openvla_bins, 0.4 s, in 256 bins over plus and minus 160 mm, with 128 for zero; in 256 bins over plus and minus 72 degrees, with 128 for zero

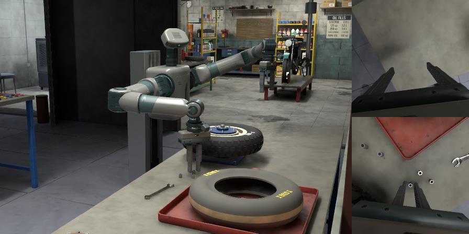R 76 219 1784, 0 98 20, -93 7 -35, 26. L 536 -163 2498, -1 98 19, -62 15 -77, 114. Base. Camera 1354, 0 -98 -20

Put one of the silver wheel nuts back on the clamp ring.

128 129 127 128 128 128 52 128 128 128 128 128 128 227 128 128 128
